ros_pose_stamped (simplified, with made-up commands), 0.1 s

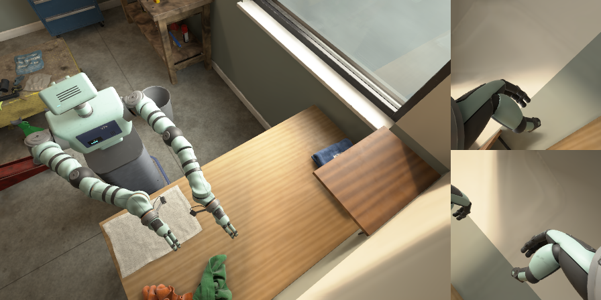R 776 87 412, 72 11 -68, 67 14 73, 32, tips 13 17 104, 18 61 105, 3 62 105. L 843 286 335, 65 10 -75, -74 -14 -66, 33, tips 13 -16 104, 18 -62 105, 4 -62 105. Base. Camera 963 156 1342, -39 28 -88, 54 84 3
right_pose: {position: {x: 0.7765, y: 0.0872, z: 0.4116}, orientation: {x: 0.584, y: 0.708, z: 0.295, w: 0.266}}
right_gripper: {position: 0.0322}
right_thumb: {thumb_x: 0.0126, thumb_y: 0.0169, thumb_z: 0.1042}
right_index: {index_x: 0.0178, index_y: 0.0614, index_z: 0.1052}
right_middle: {middle_x: 0.0035, middle_y: 0.0619, middle_z: 0.1051}
left_pose: {position: {x: 0.8431, y: 0.2864, z: 0.3346}, orientation: {x: -0.719, y: 0.600, z: -0.231, w: 0.264}}
left_gripper: {position: 0.0329}
left_thumb: {thumb_x: 0.0128, thumb_y: -0.0164, thumb_z: 0.1045}
left_index: {index_x: 0.0176, index_y: -0.0620, index_z: 0.1048}
left_middle: {middle_x: 0.0035, middle_y: -0.0617, middle_z: 0.1049}
base: {forward: 0.0000, left: 0.0000, turn_left: 0.000}

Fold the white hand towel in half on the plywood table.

right_pose: {position: {x: 0.7660, y: 0.0615, z: 0.3863}, orientation: {x: 0.599, y: 0.711, z: 0.274, w: 0.246}}
right_gripper: {position: 0.0411}
right_thumb: {thumb_x: 0.0126, thumb_y: 0.0109, thumb_z: 0.1042}
right_index: {index_x: 0.0178, index_y: 0.0674, index_z: 0.1052}
right_middle: {middle_x: 0.0035, middle_y: 0.0679, middle_z: 0.1051}
left_pose: {position: {x: 0.8433, y: 0.2860, z: 0.3348}, orientation: {x: -0.719, y: 0.600, z: -0.230, w: 0.264}}
left_thumb: {thumb_x: 0.0127, thumb_y: -0.0160, thumb_z: 0.1044}
left_index: {index_x: 0.0177, index_y: -0.0622, index_z: 0.1049}
left_middle: {middle_x: 0.0037, middle_y: -0.0622, middle_z: 0.1054}
base: {forward: 0.0000, left: -0.0002, turn_left: 0.000}
